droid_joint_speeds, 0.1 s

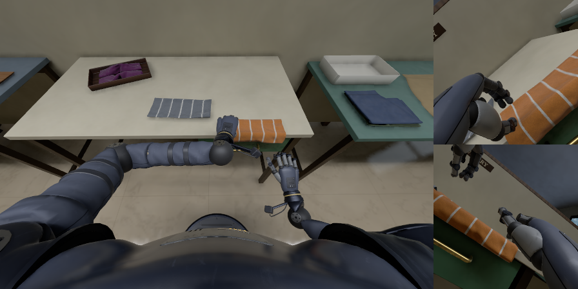R joints -28 49 -32 112 -103 -49 133, 397 -257 816, 83 7 -55, 54 4 84, 0, tips 64 95 80, 23 81 105, 5 84 111, -13 78 106, -32 68 91. L joints 52 16 -85 114 -11 -86 78, 501 -64 921, 47 -10 -88, -86 18 -48, 23, tips 15 -28 124, 24 -65 125, 6 -66 125, -10 -40 66, -22 -39 59. Torso joints 705. Base. Head 0 57. Camera 120 0 1403, 54 0 -84, 0 -100 0

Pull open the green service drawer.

[0.00, 0.00, 0.00, 0.01, 0.00, 0.00, 0.00, 1.00, 0.000, 0.000, 0.000, 0.000, 0.000, 0.000, 0.000, 0.000, 0.000, 0.000, 0.000, 0.000, 0.000, 0.000, 0.000, 0.27, -0.33, 0.20, -0.64, 0.78, 0.30, -0.29, 0.84, -0.004, 0.035, 0.016, 0.004, -0.003, 0.014, 0.004, 0.006, 0.015, 0.001, 0.004, 0.012, 0.000, 0.000, 0.000, -0.002, 0.000, 0.000, 0.00, 0.00, 0.00]
